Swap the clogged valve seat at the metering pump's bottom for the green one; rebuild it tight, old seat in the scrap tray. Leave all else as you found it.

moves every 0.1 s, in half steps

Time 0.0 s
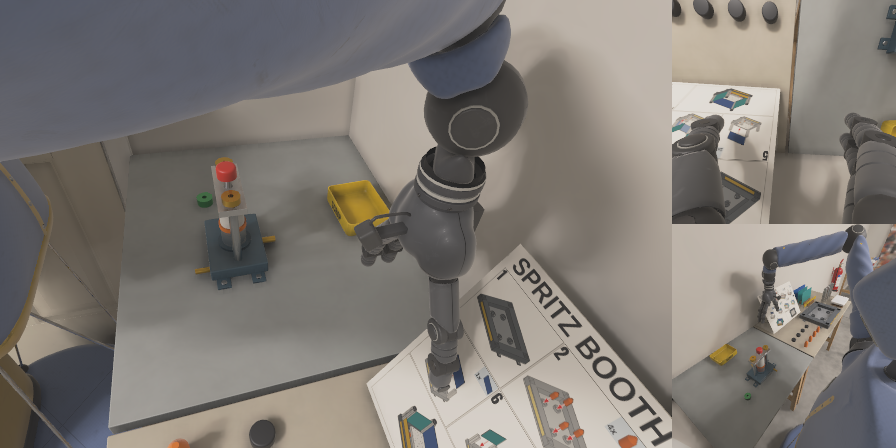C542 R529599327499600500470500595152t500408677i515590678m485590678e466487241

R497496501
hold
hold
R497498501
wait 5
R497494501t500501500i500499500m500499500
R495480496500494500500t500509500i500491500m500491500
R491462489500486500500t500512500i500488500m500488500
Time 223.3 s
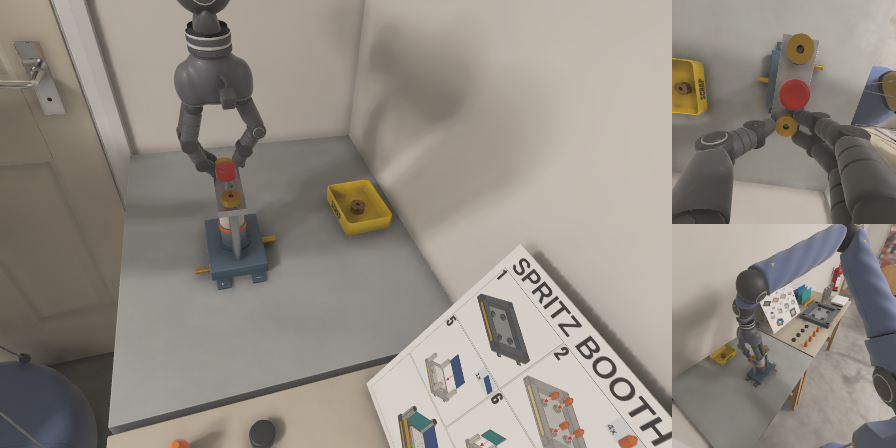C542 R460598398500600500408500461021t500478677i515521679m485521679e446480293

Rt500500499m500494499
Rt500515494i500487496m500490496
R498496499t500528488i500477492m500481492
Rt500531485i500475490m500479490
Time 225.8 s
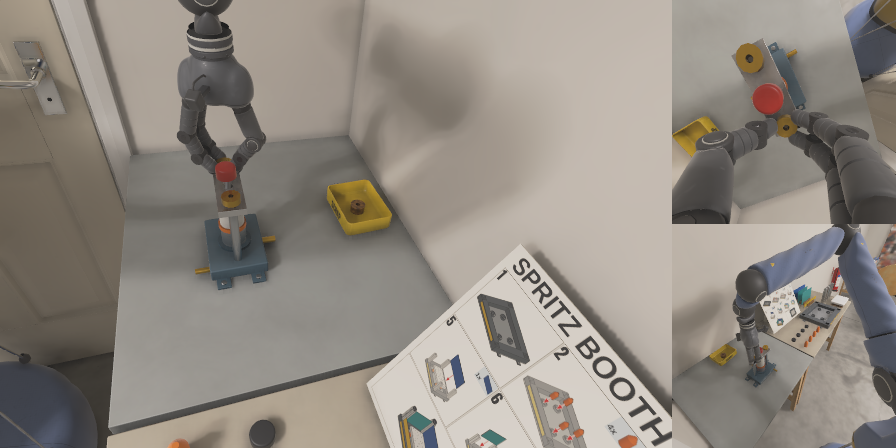C542 R460599397500600500402500521014t500481676i515518677m485517677e448483292

R496496499500500500500
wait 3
Rt500535480i500473487m500473487
R496496501t500517493i500487495m500487495
R496494501501504498500t500499500i500500501m500500501
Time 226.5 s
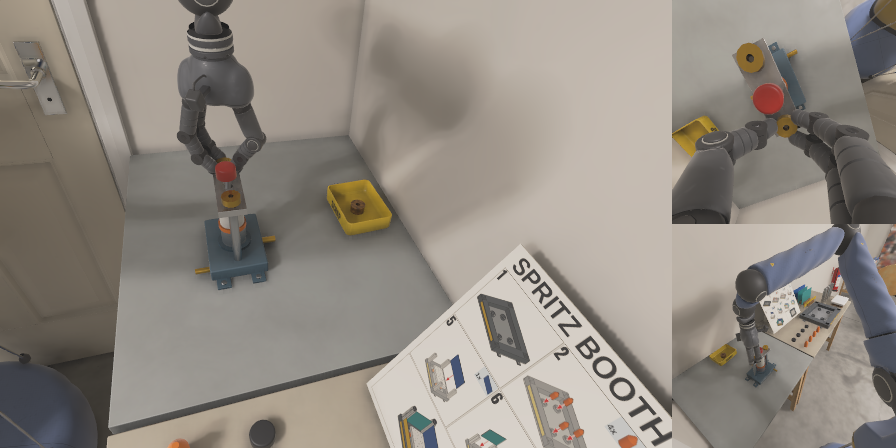C542 R460599397500600500402500520014t500481676i515518677m485517677e448483292

Rt500498500i500502500m500502500
Rt500498500i500503500m500503500
R497498501t500498499i500504499m500504499
Rt500496500i500506500m500506500
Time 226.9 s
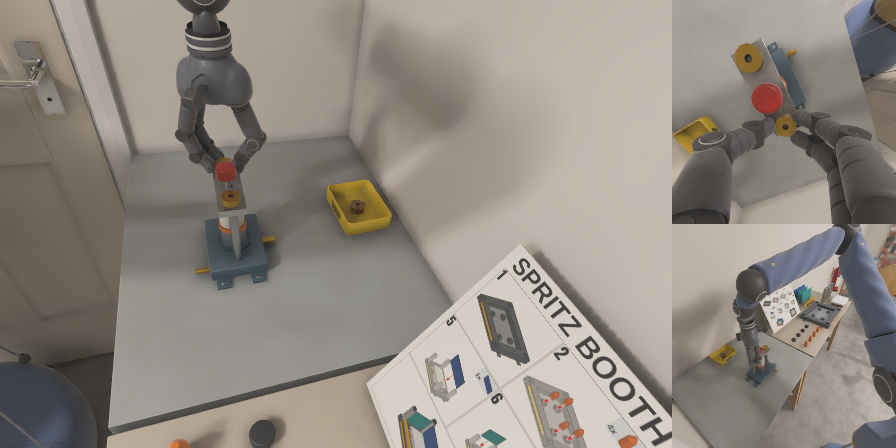C542 R460598397500600500402500522021t500477676i515521678m485520678e448483292

Rt500495500i500506500
hold
Rt500498500i500501500
Rm500501500
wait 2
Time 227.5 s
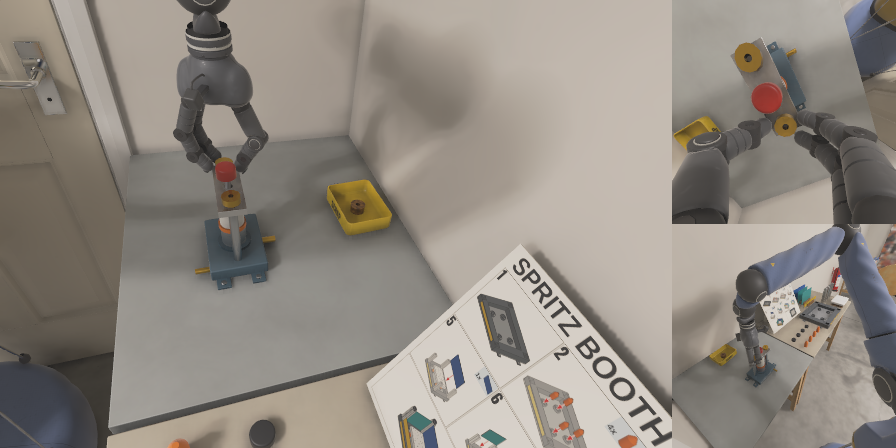C542 R460598397500600500402500522031t500472676i515526678m485526678e448483292

R498490499
R496480499
R496470499500494500500
R497462497500486500500
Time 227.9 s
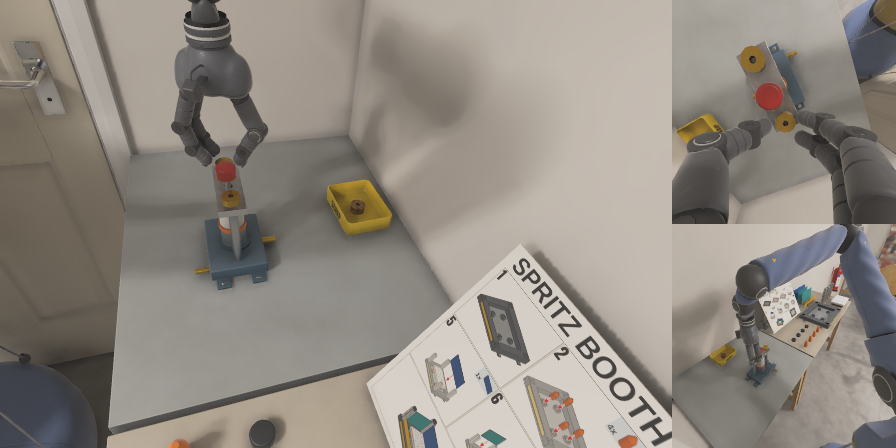C542 R460594397500600500402500519031t500472676i515526678m485526678e447481291

R500460492500478500500
R503462484500470500500
R505468476500466500500e477482480
R506474468498466499500e464468481
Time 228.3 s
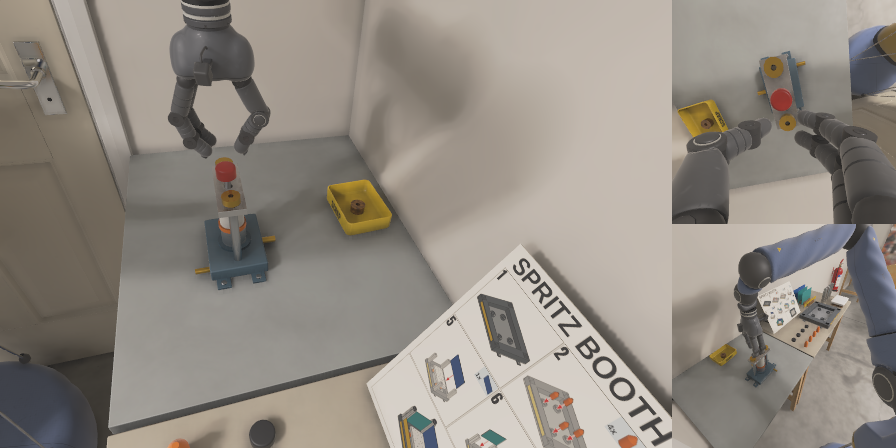C542 R462587393500600500400500496031t500472676i515526678m485526678e442478287

R507478464498466499500e465474477
R507484463500464500500e480492471
R510494461500464500500e489504467
R510500461498466499500e493508469
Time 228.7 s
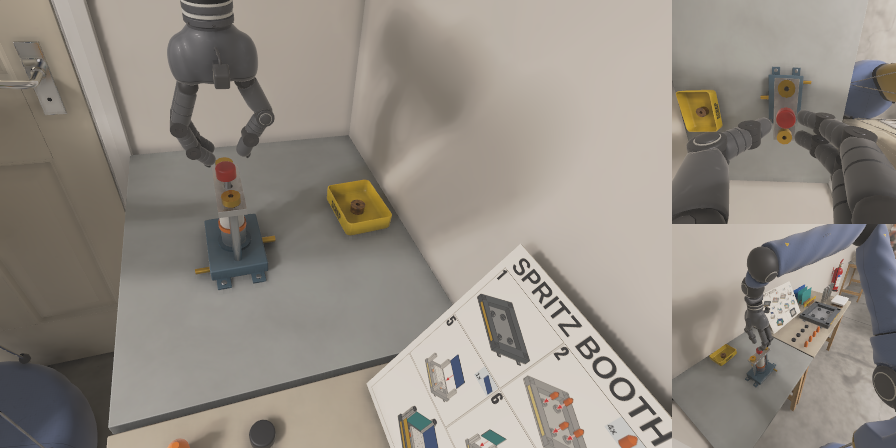C542 R464585385500600500405500469031t500472676i515526678m485526678e436474281

R507504463498466499500
R507508464498466499500
R506518468499466497500
R506526475501466498500
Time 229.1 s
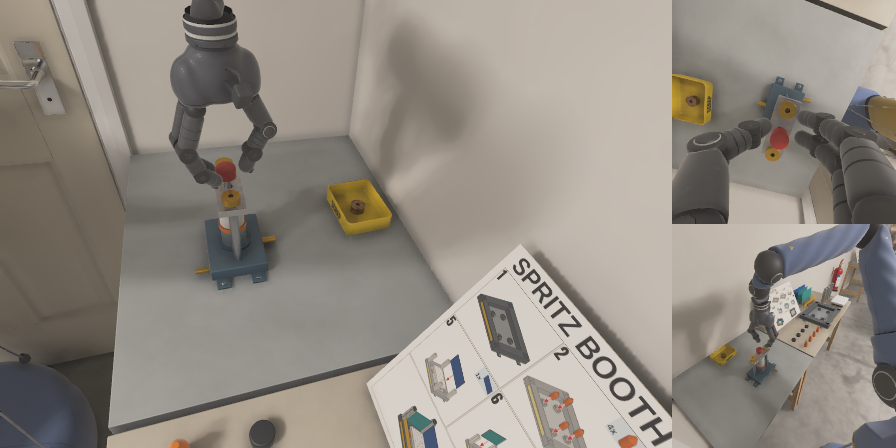C542 R466589378500600500416500445031t500472676i515526678m485526678e435476275

R503532484500470500500
R499536491498478499500
R499534497498488499500
R498526499
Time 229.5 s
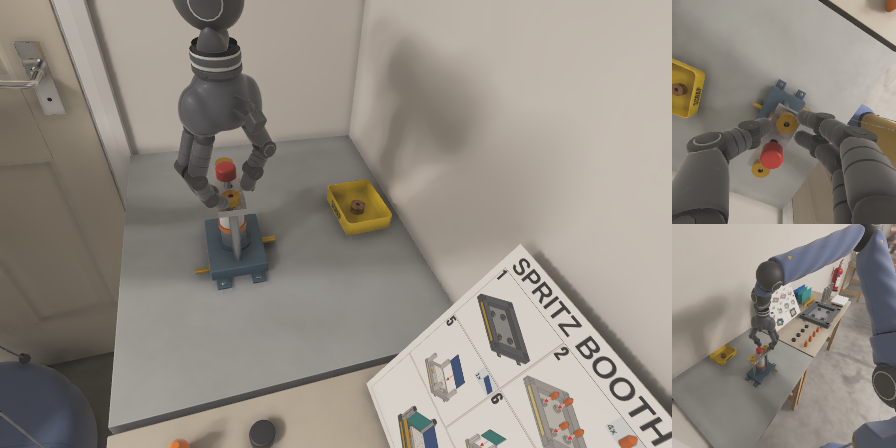C542 R467597376500600500425500434031t500472676i515526678m485526678e438480274

R496514499
R496504499
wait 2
Ri500499500m500499500
Rt500504500i500496500m500496500
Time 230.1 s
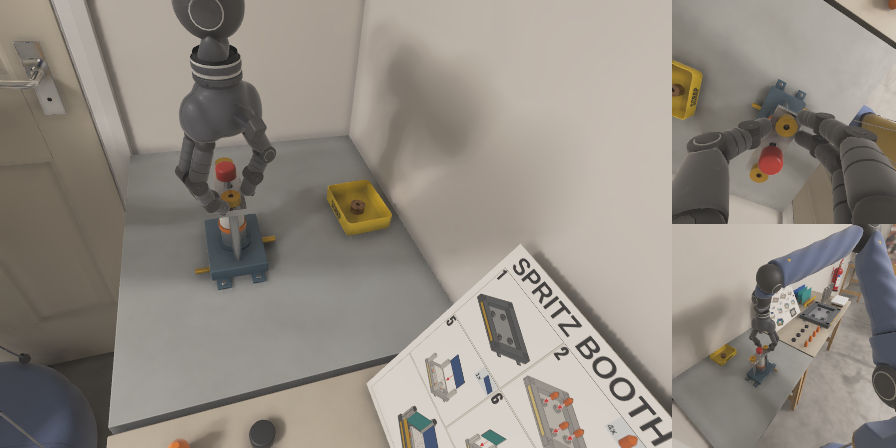C542 R467598376500600500425500434031t500472676i515526678m485525678e439481274

hold
Ri500496500m500496500
Rt500503500i500495500m500496500
Rt500503501i500501500m500496500
Rt500503501i500501500m500501500
Rt500508497i500492497m500493497
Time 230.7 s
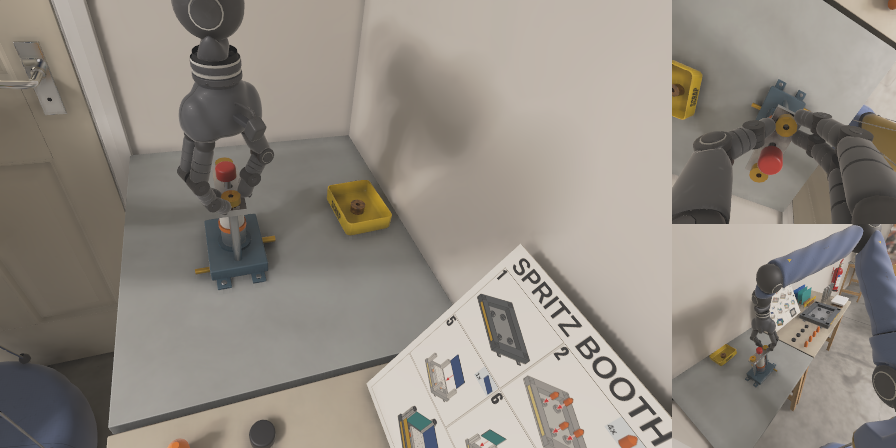C542 R467598376500600500425500434022t500478677i515523678m485522678e439481274

Rt500522490i500480493m500482493
Rt500523489i500479492m500479492
Rt500525487i500478491m500478491
Rt500528485i500475490m500476490
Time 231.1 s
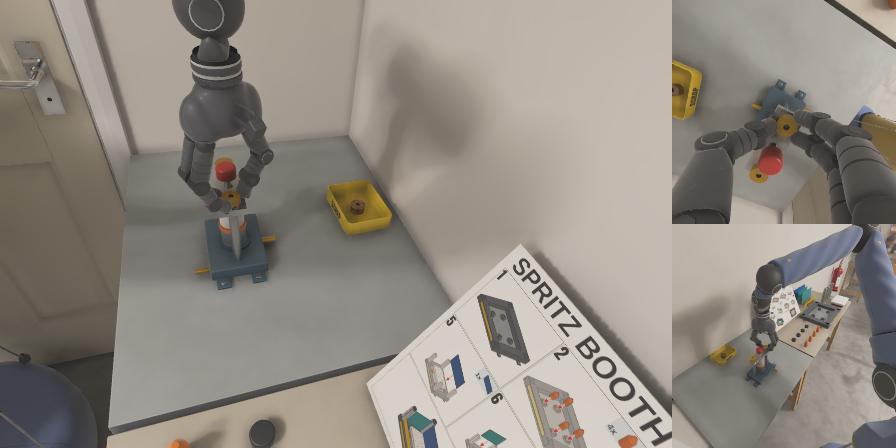C542 R467599376500600500425500434017t500480675i515521677m485519677e439481274

Rt500532482i500472488m500473488
Rt500535479i500469486m500470486
Rt500536479
Rt500535479
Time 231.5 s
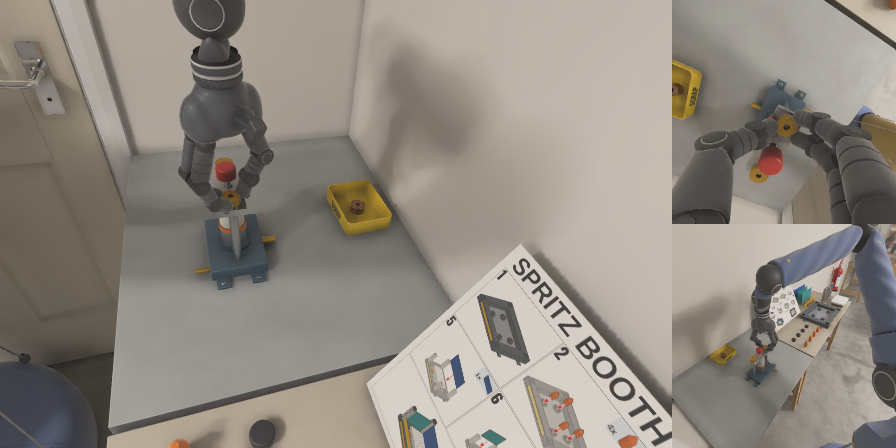C542 R467599376500600499425499434016t500481675i515521677m485519677e439481274

R498494499501508498500
R498494499503520499500
R497494497503526499500
R497494497500528500500
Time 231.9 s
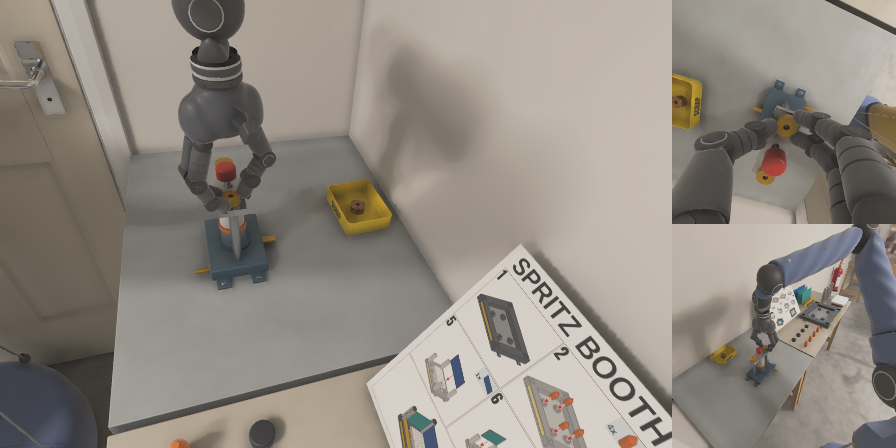C542 R467599376500600500416500445016t500480675i515520677m485518677e439482273

R498494499500530500500
R498494499501530498500
R496494499501528498500
R496494499501528498500
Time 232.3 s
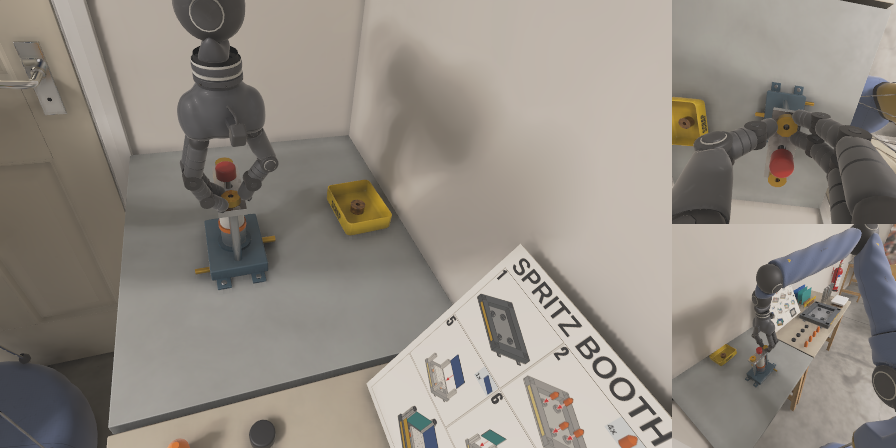C542 R467599376500600500407500464017t500480675i515520677m485518677e440483273

R496494499500528500500
R497494497500530500500
R497494495501530498500m500476488
R497494495501528498500
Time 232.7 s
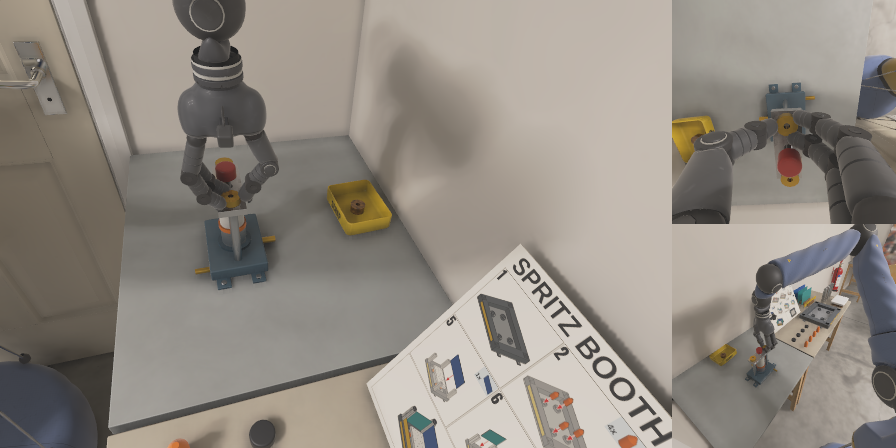C542 R467599376500600500401500484015t500481675i515520677m485515676e441484272

R497494497500520500500
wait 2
R494496498t500531483i500472488m500476489
Rt500515494i500487496m500489496
Rt500499500i500501500m500500501
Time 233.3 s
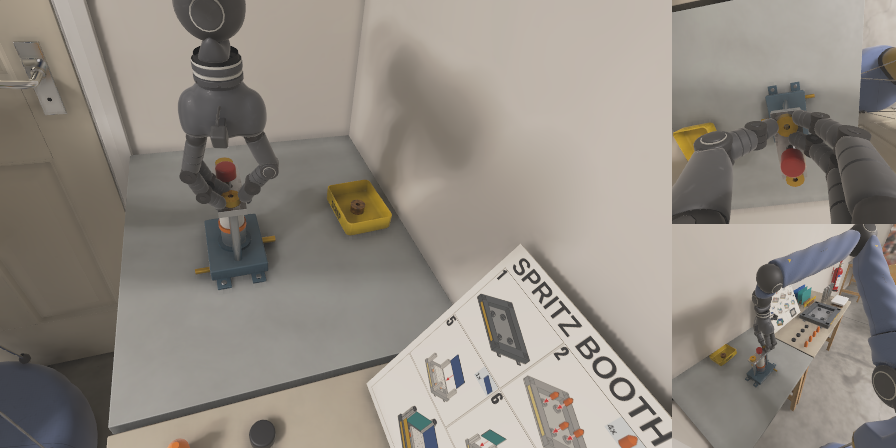C542 R467598376500600500400500491015t500481674i515520677m485517677e441484272

Rt500498500i500502500m500502500
Rt500498500i500503500m500503500
Rt500499499
hold
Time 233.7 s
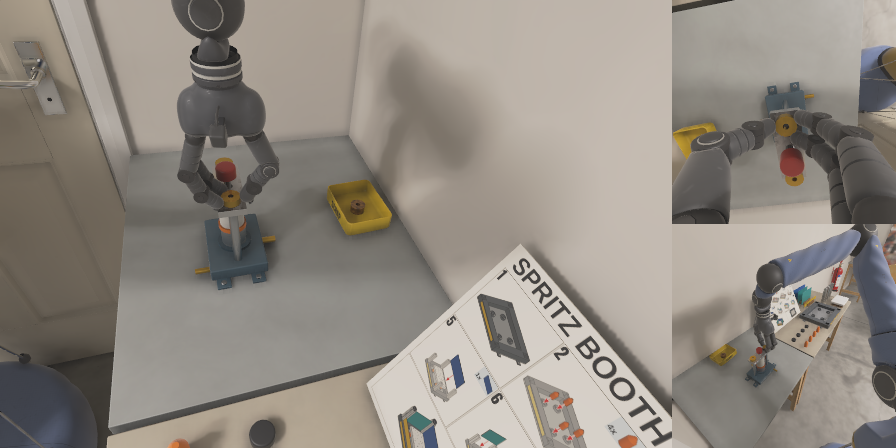C542 R467598376500600500400500491022t500477675i515523678m485520677e441484272

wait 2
Rm500500499
hold
R498496499500492500500
R498496499500480500500
R496496501501474498500
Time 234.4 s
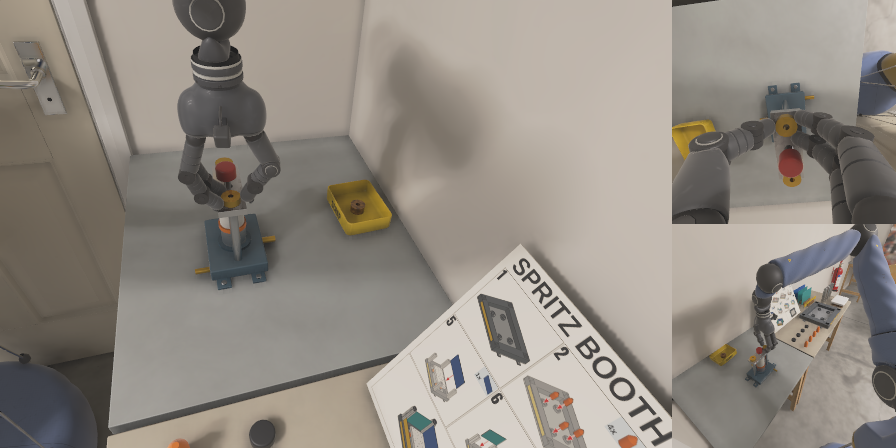C542 R467598376500600500401500484022t500477674i515523678m485521676e441484272

R496496501501472498500
R498496499500474500500
R498498499500474500500t500501500
R496498499500472500500
